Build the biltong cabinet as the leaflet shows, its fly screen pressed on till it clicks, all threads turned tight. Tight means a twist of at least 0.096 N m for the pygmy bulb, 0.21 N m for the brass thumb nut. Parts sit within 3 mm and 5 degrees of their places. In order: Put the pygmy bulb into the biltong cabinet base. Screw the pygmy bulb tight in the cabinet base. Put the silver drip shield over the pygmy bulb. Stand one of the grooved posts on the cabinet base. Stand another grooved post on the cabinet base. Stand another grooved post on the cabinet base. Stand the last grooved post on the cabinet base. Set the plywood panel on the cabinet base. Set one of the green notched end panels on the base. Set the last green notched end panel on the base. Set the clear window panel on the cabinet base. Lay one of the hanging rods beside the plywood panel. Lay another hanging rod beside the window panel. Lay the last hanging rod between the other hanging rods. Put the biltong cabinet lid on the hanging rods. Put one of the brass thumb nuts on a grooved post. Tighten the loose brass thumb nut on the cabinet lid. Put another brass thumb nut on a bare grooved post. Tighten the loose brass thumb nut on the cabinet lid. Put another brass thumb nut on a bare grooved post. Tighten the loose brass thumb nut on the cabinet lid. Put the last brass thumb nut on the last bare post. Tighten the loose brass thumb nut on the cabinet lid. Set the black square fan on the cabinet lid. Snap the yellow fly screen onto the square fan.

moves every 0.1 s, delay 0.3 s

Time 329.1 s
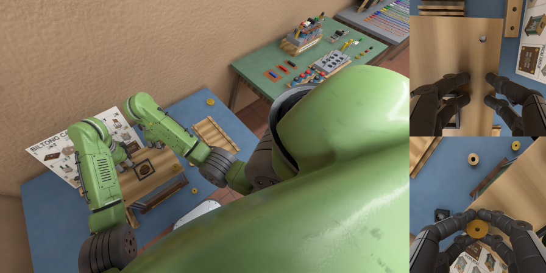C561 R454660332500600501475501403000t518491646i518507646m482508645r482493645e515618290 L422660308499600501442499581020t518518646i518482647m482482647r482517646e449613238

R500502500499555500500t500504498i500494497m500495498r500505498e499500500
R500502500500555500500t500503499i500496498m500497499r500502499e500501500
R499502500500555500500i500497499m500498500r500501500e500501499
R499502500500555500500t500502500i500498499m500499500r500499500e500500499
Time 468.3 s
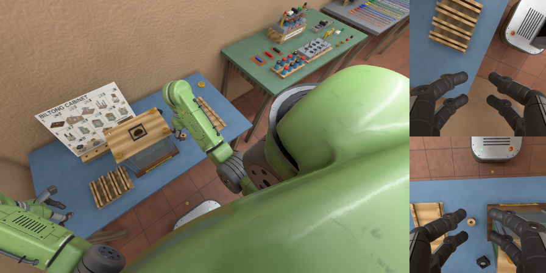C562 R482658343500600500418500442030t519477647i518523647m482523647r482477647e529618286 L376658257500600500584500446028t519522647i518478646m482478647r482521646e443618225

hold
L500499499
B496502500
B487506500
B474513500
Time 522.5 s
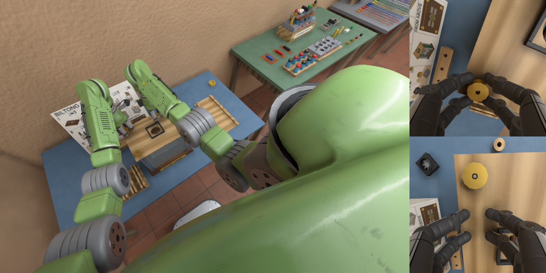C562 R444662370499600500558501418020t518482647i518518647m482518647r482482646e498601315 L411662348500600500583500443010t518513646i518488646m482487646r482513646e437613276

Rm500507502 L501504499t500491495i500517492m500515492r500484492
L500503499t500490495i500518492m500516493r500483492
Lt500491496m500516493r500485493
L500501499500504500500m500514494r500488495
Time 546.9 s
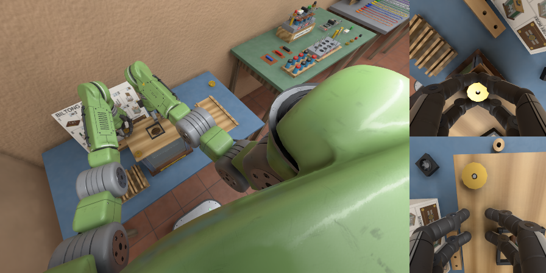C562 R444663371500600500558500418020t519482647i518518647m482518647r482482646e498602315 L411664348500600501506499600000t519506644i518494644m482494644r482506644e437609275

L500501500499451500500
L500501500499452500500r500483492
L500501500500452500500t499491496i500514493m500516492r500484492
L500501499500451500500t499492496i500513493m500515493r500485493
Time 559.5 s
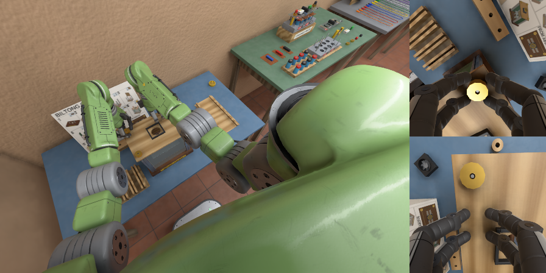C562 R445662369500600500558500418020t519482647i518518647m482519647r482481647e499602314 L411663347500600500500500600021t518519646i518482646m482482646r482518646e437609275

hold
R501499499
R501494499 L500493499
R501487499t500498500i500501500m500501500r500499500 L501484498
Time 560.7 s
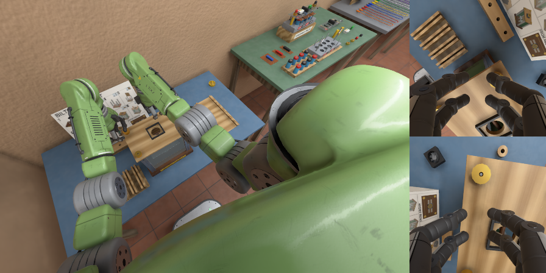C562 R443653368500600500573500432028t519478647i518522647m482522647r482478647e499597313 L410652335500600501500499600023t518519647i518481646m482481646r482519647e438609267

R484498489500468501500e489499498 L495503449
R481499488500464501500 L496502460
R479501487500460500500 L498502472
R479501486501459500500e486497497 L498502483
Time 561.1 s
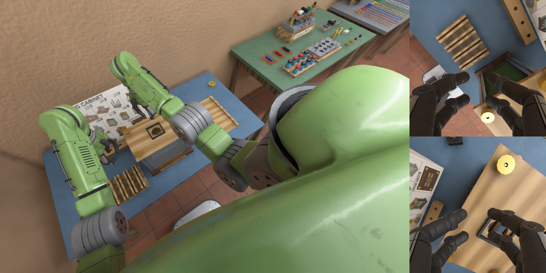C562 R438651365500600500595500468028t519478647i518522647m482522647r482478647e496594314 L408653310500600501500499600023t518519647i518481646m482481646r482519647e443613247

R479501485500458501500e487499496 L500501491
R479499485500458501500e486501497 L501500496e500499500
R479497485500458501500e485495497 Le500496500
R479498485500458500500e485497497 Le499496501
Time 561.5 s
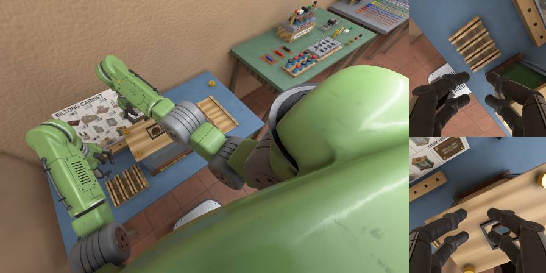C562 R429651359500600500597500526028t519478647i518522647m482522647r482478647e490591312 L407652300500600500500500600023t518519647i518481646m482481646r482519647e446612237

R480496486500459501500e485494498
R481497486500460501500e486491497
R483495488500466501500e487493498 Le499498501
R487497490500473500500
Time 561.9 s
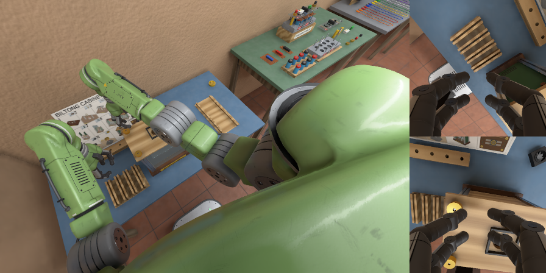C562 R419650353500600500563500577028t519478647i518522647m482522647r482478647e484590311 L407652299500600500500500600023t518519647i518481646m482481646r482519647e446611236

R492497494500481500500
R496497496500488501500
R499499497500494501500
hold
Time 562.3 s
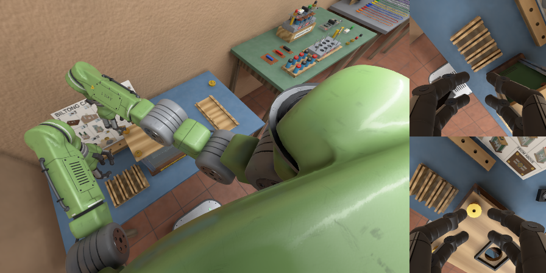C562 R412648349500600500522500598028t519478647i518522647m482522647r482478647e479587309 L407652299500600500500500600023t518519647i518481646m482481646r482519647e447610236

hold
hold
hold
R502499500
R503499500
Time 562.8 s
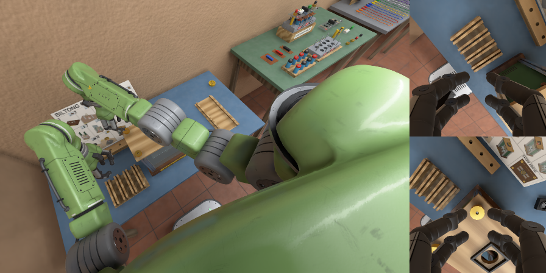C562 R411648348500600500514500599028t519478647i518522647m482522647r482478647e478586309 L407652299500600500500500600023t518519647i518481646m482481646r482519647e447610236

L502500500
hold
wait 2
R502506499
R502513498
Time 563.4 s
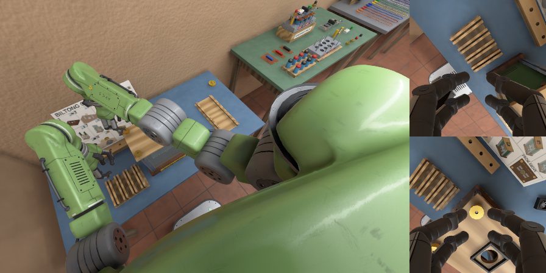C562 R411648348500600500514500599028t519478647i518522647m482522647r482478647e478586309 L407652299500600500500500600023t518519647i518481646m482481646r482519647e447611236

R502518498
R501519498
R501518498
R502517499t500503500i500496500m500496500r500503500
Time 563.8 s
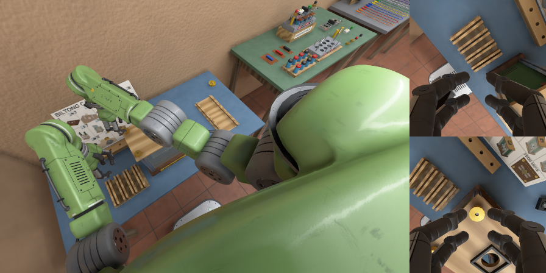C562 R411652348500600500514500599028t519478647i518522647m482522647r482478647e479588309 L407652300500600500500500600023t518519647i518481646m482481646r482519647e447611236

R502514499t500505500i500494500m500494500r500505500
R501509500t500505500i500494500r500505500
R501504500t500505500i500494500m500494500r500505500
R502502500t500505500i500494500m500494500r500506500
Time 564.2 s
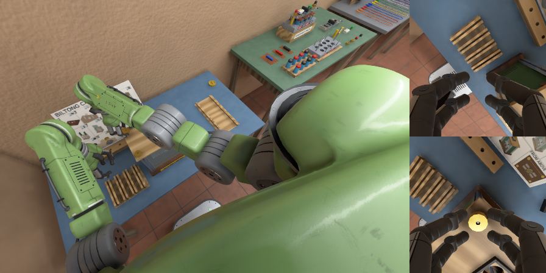C562 R411660347500600500514500599025t519480647i518520647m482521647r482479647e478591309 L407652299500600500500500600023t518519647i518481646m482481646r482519647e447611236

R502501499t500505500i500494500m500494500r500505500
R502501499t500505500m500495500r500505500
R502502499t500503499i500494498m500494498r500505498
Rt500507497i500488495m500489495r500511495
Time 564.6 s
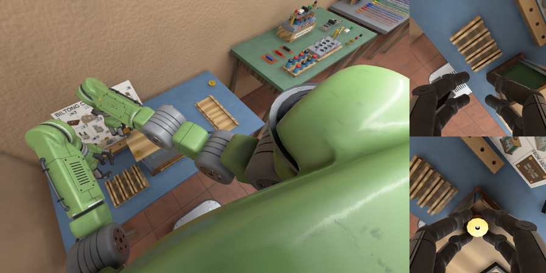C562 R411662348500600500514500599011t519486647i518513647m482514647r482486647e478592309 L407652299500600500500500600023t518519647i518481646m482481646r482519647e447611236

Rt500509496i500484493m500486494r500515494
Ri500487494m500489495r500512495
Ri500490496r500509497
hold
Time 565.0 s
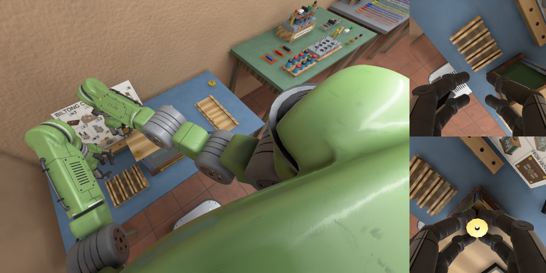C562 R411662348499600500514500599001t519491646i518508646m482507645r482491645e478593309 L407652300500600500500500600023t518519647i518481646m482481646r482519647e446611236

Ri500490496m500490496
R502501498
R502501498500503500500
R502501498500515500500i500491497m500491497r500507497
R502501498500527500500t499505498i500492497m500492497
R502501498500534500500t499505498i500494497m500492497r500505498
R502501498500534500500t500504498i500497498m500494497r500502499 L501499499
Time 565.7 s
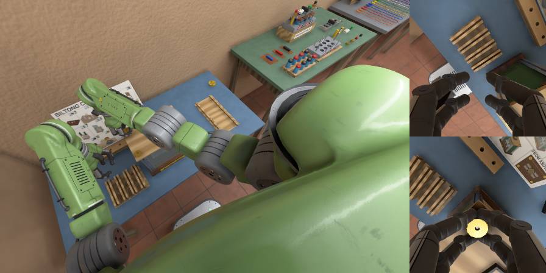C562 R411663348499600500515500599000t519492645i518506645m482507645r482493645e478593309 L407652299500600500500500600023t518519647i518481646m482481646r482519647e446611236

R502501498500523500500t500503499i500499499m500495498r500499500
Ri501500500r500498501
Rt500506498i500497499m500491497r500501500
Rt500507497i500495498m500490496r500502499
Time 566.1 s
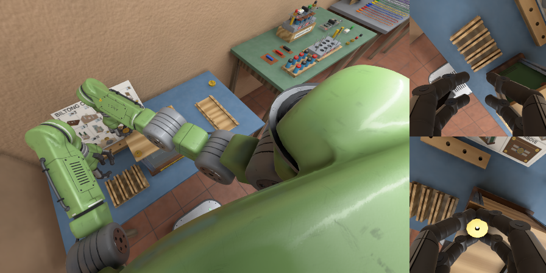C562 R411662348500600500555500584000t518491646i518505645m482508646r482494645e478595308 L407652299500600500500500600023t518519647i518481646m482481646r482519647e446611236

R502501498499504500500i500496498
R502501498499520500500t500505498i500497499m500491497r500501500
R502501498500535500500i500498499m500492497r500499500
R502501498500528500500
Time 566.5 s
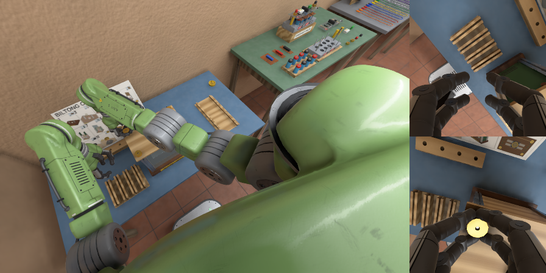C562 R411662347500600501561500579000t519491646i518505645m482509646r482495645e478595308 L407652299500600500500500600023t518519647i518481646m482481646r482519647e446610236

R502501498500512500500i500501500m500492497r500497501
R502501498500504500500t500505498
Rr500496501
R502501498500500500500
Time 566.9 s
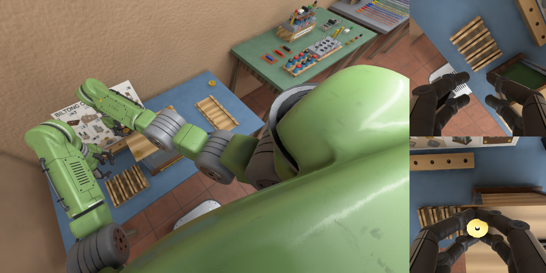C562 R411662347500600500583500556000t519490646i518504645m482509646r482495645e478596309 L407652299500600500500500600023t518519647i518481646m482481646r482519647e446610236

R501501498500488500500
R501501498500478500500t500504499m500494498r500498501
R502500498500483500500t500501500m500499500r500500501
R502499498t500498501m500502501r500501500
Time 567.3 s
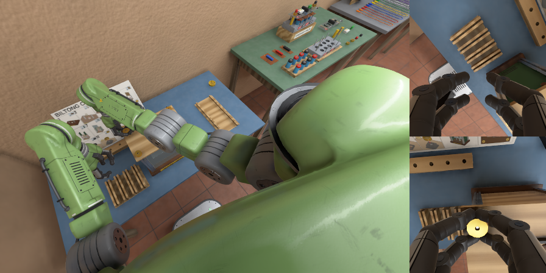C562 R411662347500600500583500555000t519490646i518504645m482509646r482495645e479596308 L407652299500600500500500600023t518519647i518481646m482481646r482519647e446610236

R501498499t500497500i500499499m500503500r500500499
R502498499t499496500i500500499m500504500r500499499
R502497499t499496500i500501499m500504500r500498499
R502496499t500494500i500507500m500507500r500492500
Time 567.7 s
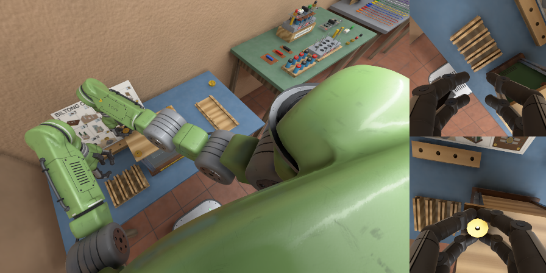C562 R411662347500600500569500572000t519491646i518507646m482508646r482493646e479596308 L407652299500600500500500600023t518519647i518481646m482481646r482519647e447610236

Rt500494501i500513501m500507501r500488501
Ri500515501r500486502
Ri500513501r500488502
Rt500499500i500503501r500497501
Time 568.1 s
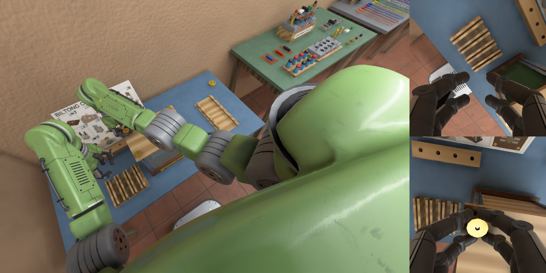C562 R411662347500600500569500572006t519486646i518508645m482513646r482492645e479595308 L407652299500600500500500600023t518519647i518481646m482481646r482519647e447610236

R501498500i500498500m500501500r500501500
R501491500r500503500
R502484499
R502482499500501500500i500499500
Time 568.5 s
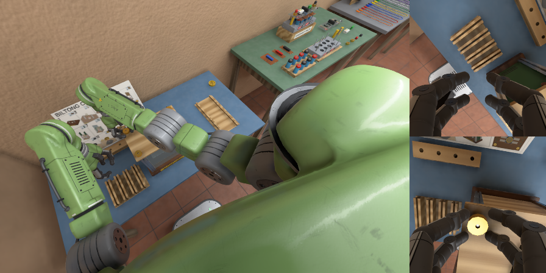C562 R411661347500600500569500572025t519482647i518523646m482518647r482478647e479595309 L407652299500600500500500600023t518519647i518481646m482481646r482519647e446610236

R502484499500503500500t500497500i500502500m500503500r500498500
R502488500500512500500t500491500i500508500m500509500r500492500
R503492500500522500500t500486500i500514500m500514500r500487500
R504494501500531500500t500483500i500517500m500517500r500483500
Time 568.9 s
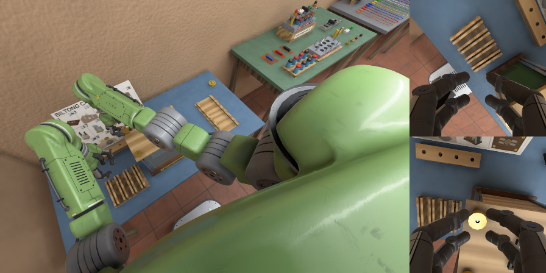C562 R411657347500600500570500572022t519481647i518519646m482519647r482480647e479594308 L407652299500600500500500600023t518519647i518481646m482481646r482519647e447610236

R506495502500538500500t500483500i500518500m500518500r500482500
R508497502500542500500
R509498502500544500500
R509499502500544500500
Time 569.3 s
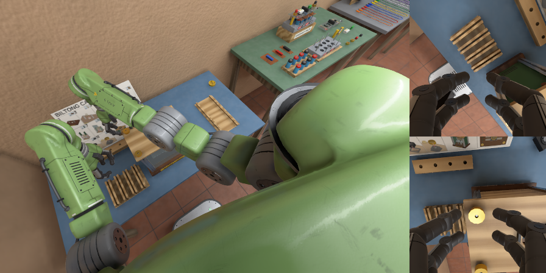C562 R412653348500600500588500548048t519467647i518532646m482532647r482469647e479593309 L407652299500600500500500600023t518519647i518481646m482481646r482519647e447610236

R508499502500545500500
R509500502500545500500e501503502 Le498505502
R508500502500545500500
R508499503500545500500
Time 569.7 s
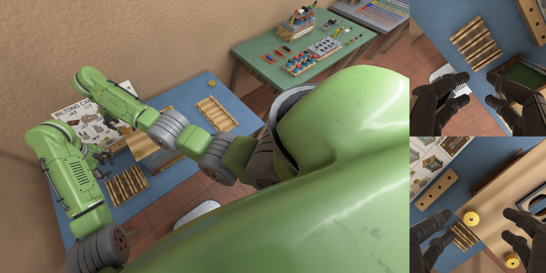C562 R415652349499600500599501487072t519456647i518544646m482544647r482456647e481597309 L407652299500600500500500600023t518519647i518481646m482481646r482519647e447610236

R509499503500545500500
R509499502499544500500
R509499502500544500500
R508498503500544500500
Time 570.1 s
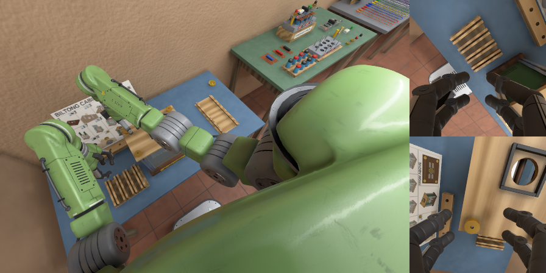C562 R417652350500600500570501428072t519456647i518544646m482544647r482456647e483599309 L407652299500600500500500600023t518519647i518481646m482481646r482519647e446612237

R508498502500542500500
R507497502500536500500
R506499501500528500500
R504499500500519500500
